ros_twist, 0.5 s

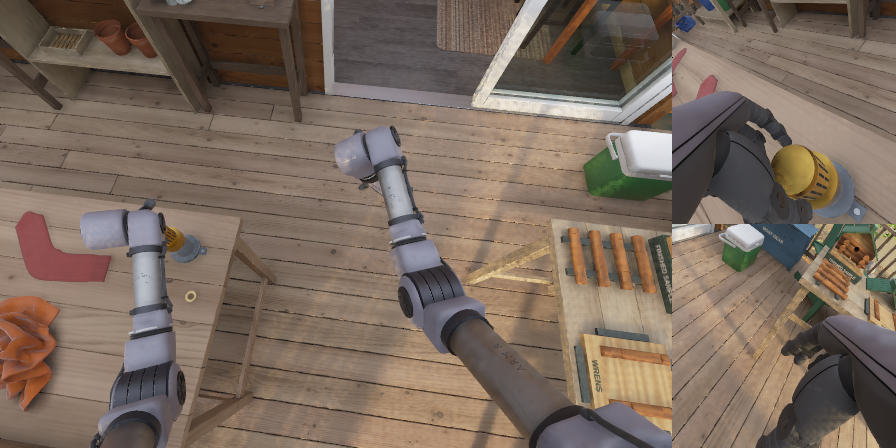R 579 -202 974, 10 6 -99, -25 -96 -8, 96, tips 15 -12 123, 26 105 124, 5 106 125, -16 106 122, -40 102 103. L 556 420 963, -5 -20 -98, -66 -73 18, 37, tips 15 -10 125, 24 -82 126, 5 -43 74, -11 -41 65, -27 -38 59. Base. Camera 215 -9 1717, 36 -6 -93, -16 -99 0

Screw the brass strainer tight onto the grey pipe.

right_twist: {linear: {x: 0.000, y: 0.000, z: 0.000}, angular: {x: 0.00, y: 0.00, z: 0.00}}
right_gripper: {position: 0.096}
right_thumb: {thumb_x: 0.000, thumb_y: 0.000, thumb_z: 0.000}
right_index: {index_x: 0.000, index_y: 0.000, index_z: 0.000}
right_middle: {middle_x: 0.000, middle_y: 0.000, middle_z: 0.000}
right_ring: {ring_x: 0.000, ring_y: 0.000, ring_z: 0.000}
right_little: {little_x: 0.000, little_y: 0.000, little_z: 0.000}
left_twist: {linear: {x: -0.002, y: -0.011, z: -0.002}, angular: {x: -0.21, y: 0.18, z: 1.96}}
left_gripper: {position: 0.037}
left_thumb: {thumb_x: 0.000, thumb_y: 0.002, thumb_z: 0.000}
left_index: {index_x: -0.001, index_y: 0.003, index_z: 0.000}
left_middle: {middle_x: 0.000, middle_y: 0.000, middle_z: 0.000}
left_ring: {ring_x: 0.000, ring_y: 0.000, ring_z: 0.000}
left_little: {little_x: 0.000, little_y: 0.000, little_z: 0.000}
cmd_vel: {linear: {x: 0.000, y: 0.000}, angular: {z: 0.000}}
